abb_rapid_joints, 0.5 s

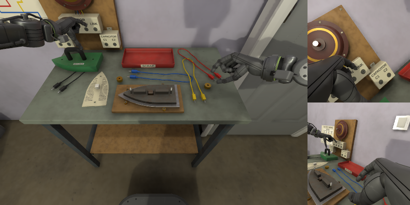R joints 111 83 -112 124 115 -24 9, 467 -196 152, 6 63 -77, 88 33 34, 15, tips 13 20 104, 13 59 105, 5 37 63, -8 34 55, -18 33 50. L joints 121 48 -140 82 20 -2 104, 703 289 154, 48 -24 -84, -84 15 -52, 61, tips 15 11 103, 13 -88 104, 5 -37 63, -9 -34 57, -18 -33 51. Torso joints 589. Base. Head 0 52. Camera 128 0 452, 61 0 -79, 0 -100 0
T_ROB_R: MoveAbsJ [110.5,83.5,-111.8,123.7,115.3,-23.9,9.4], vmax, fine, tool0;
T_ROB_R: g_MoveTo 15.2;
T_ROB_R: Set_thumb [12.7,19.9,104.1];
T_ROB_R: Set_index [13.2,58.8,105.0];
T_ROB_R: Set_middle [4.8,36.7,62.8];
T_ROB_R: Set_ring [-8.2,34.0,55.1];
T_ROB_R: Set_little [-17.5,32.8,49.8];
T_ROB_L: MoveAbsJ [121.3,48.2,-140.4,81.6,20.1,-1.6,104.1], vmax, fine, tool0;
T_ROB_L: g_MoveTo 60.6;
T_ROB_L: Set_thumb [15.1,10.5,103.3];
T_ROB_L: Set_index [13.1,-88.4,103.6];
T_ROB_L: Set_middle [5.4,-37.0,62.5];
T_ROB_L: Set_ring [-8.6,-34.3,56.5];
T_ROB_L: Set_little [-17.9,-32.9,50.6];
Set_torso [589.4];
Set_base [0.0,0.0,0.0];
Set_head [0.0,52.1];

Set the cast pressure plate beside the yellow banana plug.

T_ROB_R: MoveAbsJ [112.3,80.4,-114.1,125.6,101.0,-23.1,26.2], vmax, fine, tool0;
T_ROB_R: Set_thumb [12.8,20.4,104.1];
T_ROB_R: Set_index [12.9,58.1,105.0];
T_ROB_R: Set_middle [4.7,36.7,62.9];
T_ROB_R: Set_ring [-8.2,34.2,55.1];
T_ROB_R: Set_little [-17.2,32.8,49.9];
T_ROB_L: MoveAbsJ [125.6,47.1,-144.5,88.4,22.9,-6.0,105.9], vmax, fine, tool0;
T_ROB_L: g_MoveTo 40.7;
T_ROB_L: Set_thumb [12.5,-4.5,104.8];
T_ROB_L: Set_index [12.5,-72.5,105.2];
T_ROB_L: Set_middle [5.5,-37.0,61.9];
T_ROB_L: Set_ring [-8.8,-34.0,55.7];
T_ROB_L: Set_little [-17.5,-33.0,50.1];
Set_head [-0.2,51.9];
